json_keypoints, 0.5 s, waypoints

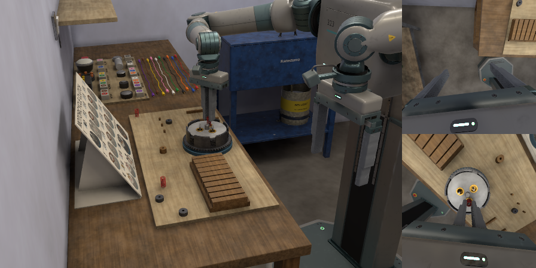R 450 -254 911, 0 0 -100, 50 -87 0, 14. L 455 391 1080, 0 0 -100, 0 -100 0, 128. Base. Camera 1021 976 1552, -36 -81 -46, -91 41 -2
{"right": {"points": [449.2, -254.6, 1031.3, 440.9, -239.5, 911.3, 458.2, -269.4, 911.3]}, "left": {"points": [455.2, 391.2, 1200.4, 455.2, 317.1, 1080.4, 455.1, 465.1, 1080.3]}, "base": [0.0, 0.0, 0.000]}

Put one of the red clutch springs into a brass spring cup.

{"right": {"points": [449.3, -254.6, 1020.7, 444.7, -245.7, 900.7, 454.7, -263.0, 900.8]}, "left": {"points": [455.4, 391.3, 1200.2, 455.5, 317.2, 1080.2, 455.3, 465.2, 1080.1]}, "base": [0.0, 0.1, 0.000]}
